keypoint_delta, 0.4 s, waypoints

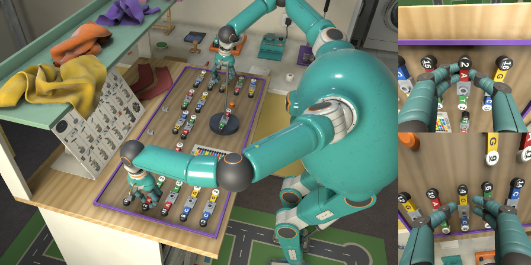R 111 866 1356, -2 100 9, -93 -5 36, 29, tips 0 -23 146, 12 22 147, -12 23 146. L -166 904 693, 7 100 7, -93 4 36, 13, tips 0 15 145, 12 -16 146, -12 -15 147. Base. Camera 930, 0 66 75, 100 0 0

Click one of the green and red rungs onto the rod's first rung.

R500500500504500498496499501t500500500i500500500m500500500 L505473506512499496489500505t500477488i500517492m500519492 B500500500
